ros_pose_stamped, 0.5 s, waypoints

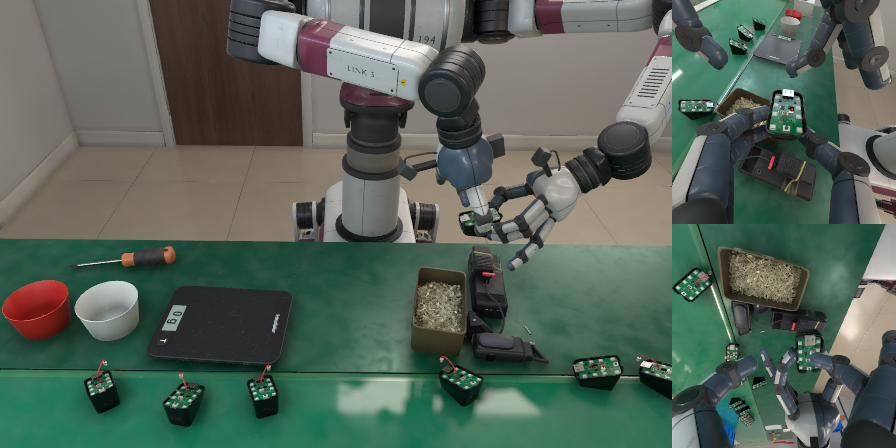R 580 121 206, -8 29 -95, -99 -11 5, 56, tips 0 -38 134, 23 102 129, 0 36 136, -23 102 130. L 537 169 161, 9 -82 -56, -99 -15 7, 29, tips 0 24 144, 23 -23 146, 0 -23 146, -23 -78 145. Camera 1249 -93 655, -82 0 -57, -1 100 1
right_pose: {position: {x: 0.5804, y: 0.1213, z: 0.2063}, orientation: {x: -0.734, y: 0.662, z: 0.128, w: 0.081}}
right_gripper: {position: 0.0563}
right_thumb: {thumb_x: 0.0000, thumb_y: -0.0380, thumb_z: 0.1343}
right_index: {index_x: 0.0230, index_y: 0.1025, index_z: 0.1289}
right_middle: {middle_x: 0.0000, middle_y: 0.0360, middle_z: 0.1359}
right_ring: {ring_x: -0.0230, ring_y: 0.1020, ring_z: 0.1298}
left_pose: {position: {x: 0.5370, y: 0.1687, z: 0.1605}, orientation: {x: 0.682, y: -0.562, z: 0.335, w: 0.327}}
left_gripper: {position: 0.0291}
left_thumb: {thumb_x: 0.0000, thumb_y: 0.0240, thumb_z: 0.1443}
left_index: {index_x: 0.0230, index_y: -0.0231, index_z: 0.1459}
left_middle: {middle_x: 0.0000, middle_y: -0.0227, middle_z: 0.1457}
left_ring: {ring_x: -0.0230, ring_y: -0.0777, ring_z: 0.1449}

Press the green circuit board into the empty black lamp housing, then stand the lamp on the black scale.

right_pose: {position: {x: 0.5819, y: 0.0922, z: 0.2143}, orientation: {x: -0.734, y: 0.662, z: 0.130, w: 0.080}}
right_thumb: {thumb_x: 0.0000, thumb_y: -0.0377, thumb_z: 0.1339}
right_index: {index_x: 0.0230, index_y: 0.1018, index_z: 0.1295}
right_middle: {middle_x: 0.0000, middle_y: 0.0361, middle_z: 0.1358}
right_ring: {ring_x: -0.0230, ring_y: 0.1035, ring_z: 0.1290}
left_pose: {position: {x: 0.5370, y: 0.1681, z: 0.1606}, orientation: {x: 0.682, y: -0.562, z: 0.335, w: 0.327}}
left_gripper: {position: 0.0142}
left_thumb: {thumb_x: 0.0000, thumb_y: 0.0041, thumb_z: 0.1373}
left_index: {index_x: 0.0230, index_y: -0.0066, index_z: 0.1410}
left_middle: {middle_x: 0.0000, middle_y: -0.0059, middle_z: 0.1408}
left_ring: {ring_x: -0.0230, ring_y: -0.0778, ring_z: 0.1449}
